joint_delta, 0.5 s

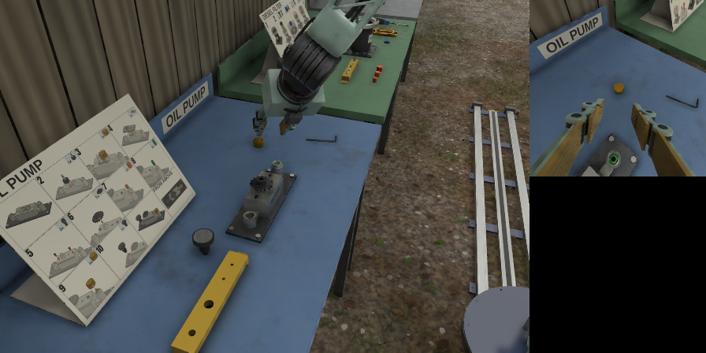R joints -21 45 101 -66 42 -46, 906 124 136, 41 -49 -77, -83 -54 -9, 54. Torso joints 143. Camera 582 1038 700, 28 -75 -60, -94 -35 -1

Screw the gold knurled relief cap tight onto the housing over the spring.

R601547324884564294500
